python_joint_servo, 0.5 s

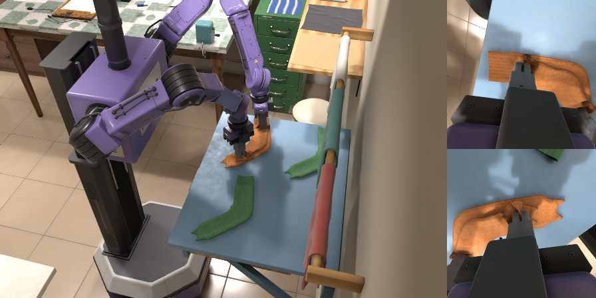R joints 125 -17 47 94 -35 -54 137, 394 82 803, 6 -5 -100, -68 -73 0, 3. L joints 141 24 11 121 -57 -33 73, 444 251 803, 12 2 -99, 21 -98 0, 3. Torso joints 680. Base. Camera 648 -963 1865, -21 69 -70, 97 26 -3
right.servo_j([2.189, -0.288, 0.816, 1.648, -0.607, -0.939, 2.392])
right.gripper.move(0.003)
left.servo_j([2.456, 0.414, 0.191, 2.115, -0.989, -0.573, 1.272])
left.gripper.move(0.003)
torso.move(0.680)
base.move(0.000, 0.000, 0.000)

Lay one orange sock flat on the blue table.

right.servo_j([2.191, -0.288, 0.815, 1.655, -0.610, -0.933, 2.393])
right.gripper.move(0.018)
left.servo_j([2.461, 0.418, 0.183, 2.121, -0.995, -0.569, 1.268])
left.gripper.move(0.018)
